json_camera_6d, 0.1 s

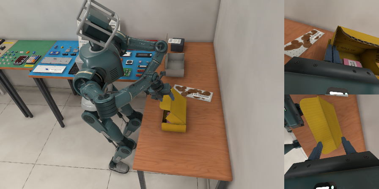R 142 25 1207, 46 52 72, 87 -9 -48, 62. L 185 1 1393, 97 22 2, -14 68 -72, 2. Base. Camera 1099, -8 -71 -70
{"right": {"position": [0.142, 0.025, 1.207], "rotation": [0.185, -0.847, 0.498, 0.870, -0.094, -0.484], "gripper": 0.062}, "left": {"position": [0.185, 0.001, 1.393], "rotation": [0.177, -0.700, -0.692, -0.137, 0.679, -0.722], "gripper": 0.002}, "base": [0.000, 0.000, 0.000]}

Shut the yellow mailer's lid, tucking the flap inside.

{"right": {"position": [0.153, -0.011, 1.242], "rotation": [0.079, -0.832, 0.550, 0.926, -0.142, -0.349], "gripper": 0.062}, "left": {"position": [0.186, 0.002, 1.395], "rotation": [0.193, -0.697, -0.691, -0.132, 0.679, -0.722], "gripper": 0.000}, "base": [0.000, 0.000, 0.000]}
